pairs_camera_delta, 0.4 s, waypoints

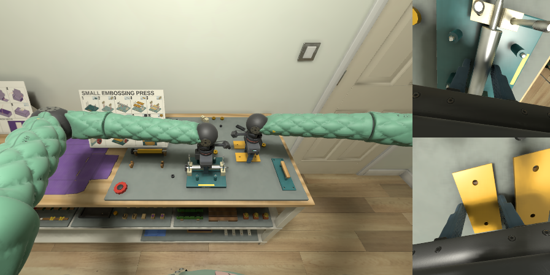R 209 92 801, 0 71 71, 0 -71 71, 55. L -1 137 725, 0 71 71, 0 71 -71, 36. Base. Camera 665, 0 -71 -71

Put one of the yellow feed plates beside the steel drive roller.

R: position x=+0 y=+0 z=+0 rotation rx=+0.1 ry=-0.1 rz=-0.1 grip=-15 | L: position x=+0 y=-10 z=-9 rotation rx=+0.1 ry=-0.1 rz=+0.0 grip=-1 | base forward=+0 left=+0 turn_left=+0.0
